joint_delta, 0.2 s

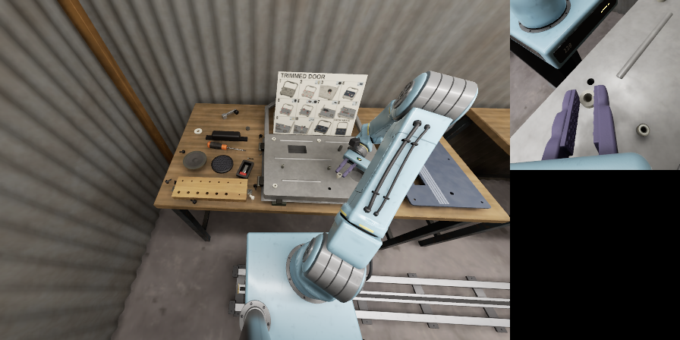R joints 34 45 3 102 -26 117 -29, 389 -146 120, -61 66 -44, 73 68 1, 17. Torso joints 488. Base. Head 0 55. Camera 12 184 665, 57 0 -82, 0 -100 0

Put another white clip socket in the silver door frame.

R497515493518521466508483 B500500500
